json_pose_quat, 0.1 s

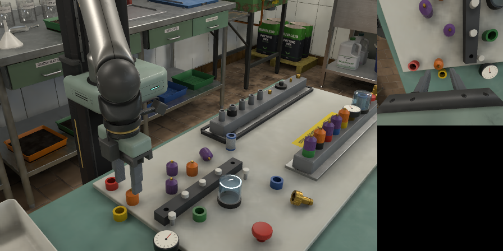R 570 -353 74, -1 0 -100, 100 -3 -1, 45. Camera 1079 -722 542, -59 65 -48, 74 68 0
{"arm": {"position": [0.570, -0.353, 0.074], "rotation": [0.005, -0.717, -0.697, 0.001], "gripper": 0.045}}

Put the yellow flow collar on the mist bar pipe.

{"arm": {"position": [0.573, -0.382, 0.052], "rotation": [0.000, -0.708, -0.707, 0.001]}}
